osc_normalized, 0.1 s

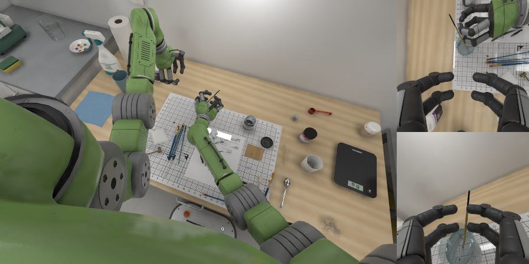R 630 160 918, 96 9 -25, -3 -91 -42, 14, tips 18 -16 130, 18 14 130, -18 14 130, -18 -15 130. L 604 316 1012, 11 -29 -95, -99 -2 -11, 30, tips 18 23 131, 18 -23 131, -18 -23 131, -18 23 131. Camera 95 25 1601, 44 16 -88, 35 -94 0

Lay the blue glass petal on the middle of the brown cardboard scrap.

[-0.098, -0.023, 0.038, 0.003, 0.011, -0.006, 0.41, 0.000, 0.000, 0.000, 0.000, 0.000, 0.000, 0.000, 0.000, 0.000, 0.000, -0.007, -0.003, 0.000, 0.000, 0.000, 0.000, 0.000, 0.000, 0.53, 0.000, 0.000, 0.000, 0.000, 0.000, 0.000, 0.000, 0.000, 0.000, 0.000, 0.000, 0.000]
